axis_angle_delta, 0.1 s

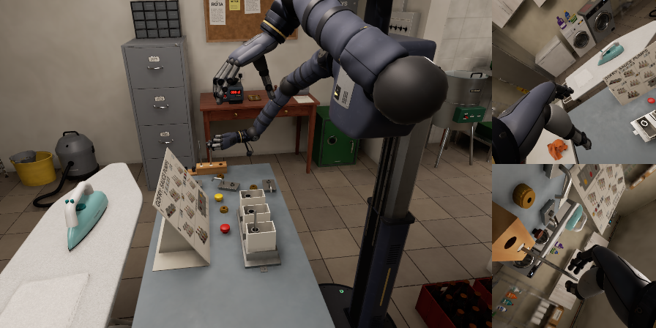R 544 -562 162, 90 -43 -8, 44 90 0, 20, tips 15 29 124, 24 65 125, 6 65 125, -10 40 66, -21 39 60. L 441 218 611, 0 0 -100, -100 0 0, 96, tips 15 12 123, 21 -106 124, 4 -106 125, -13 -107 122, -28 -104 102. Base. Camera 514 927 807, -9 -88 -46, -99 11 -2

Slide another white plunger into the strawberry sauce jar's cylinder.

right position: 0.0 0.0 0.0; gripper: 1.5; thumb: 0.0 0.3 0.0; index: 0.0 -0.5 0.0; middle: 0.0 -0.5 0.0; ring: 0.0 0.0 0.0; little: 0.0 0.0 0.0
left position: 0.0 0.0 0.0
base: 0.0 0.0 0.0
